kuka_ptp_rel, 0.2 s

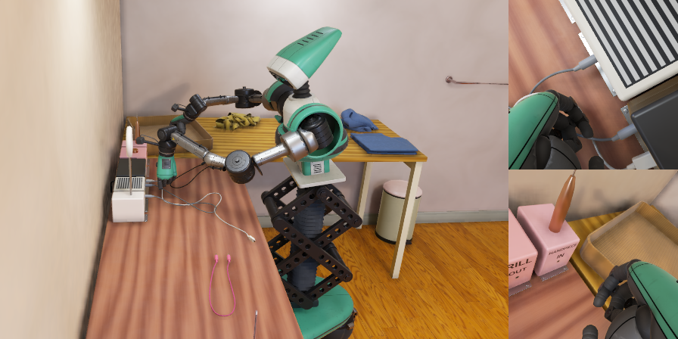R joints 70 63 -62 116 41 -99 106, 528 -311 131, 14 8 -99, 50 -86 0, 12, tips 17 28 106, 18 66 108, 6 44 74, -10 40 66, -21 39 59. L joints 71 6 -55 65 50 -97 142, 599 -31 61, 12 -64 -76, 6 -76 65, 12, tips 17 -28 106, 18 -66 108, 6 -43 74, -10 -40 66, -21 -39 60. Torso joints 216. Base. Camera 601 1821 893, -19 -90 -38, -98 18 7

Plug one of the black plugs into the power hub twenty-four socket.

R: GRIP(11.3)
L: PTP_REL {A1 2.12, A2 0.81, A3 -2.02, A4 0.83, A5 0.79, A6 -2.37, A7 -6.60}
L: GRIP(11.5)
